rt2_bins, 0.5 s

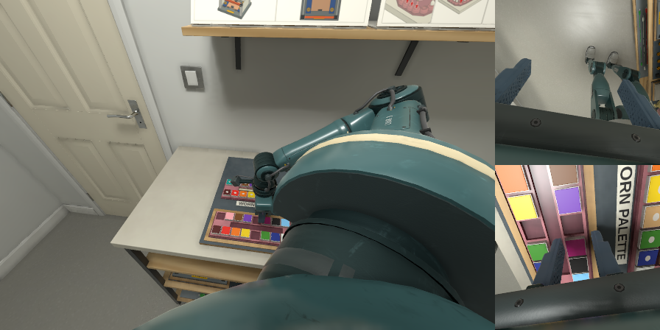R 269 -378 58, 1 0 -100, 59 -81 0, 35. L 347 350 357, 0 0 -100, 0 -100 0, 110. Base. Head -52 41. Camera 81 -66 590, 47 -59 -66, -78 -62 0

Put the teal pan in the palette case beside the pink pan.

0 61 57 128 128 127 143 174 128 128 128 128 128 128 0 128 128 128 128 128
